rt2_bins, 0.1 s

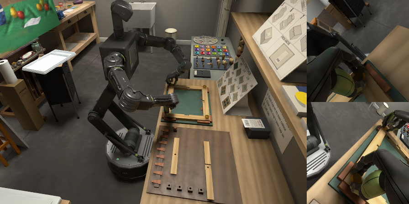R 356 -189 50, -1 1 -100, -23 97 1, 19, tips 15 31 124, 24 63 125, 6 66 125, -10 43 56, -22 42 51. L 352 175 51, 0 0 -100, 97 -22 0, 18, tips 16 -32 124, 24 -64 125, 6 -67 125, -10 -43 56, -22 -42 51. Base. Camera 470 -1186 926, -16 77 -61, 98 18 -3

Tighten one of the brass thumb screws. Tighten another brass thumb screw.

0 128 128 128 128 128 150 201 128 125 128 128 131 128 128 131 128 128 128 128 128 128 128 127 128 128 128 128 151 201 128 131 129 128 126 128 128 125 129 128 128 128 128 128 128 128 128 128
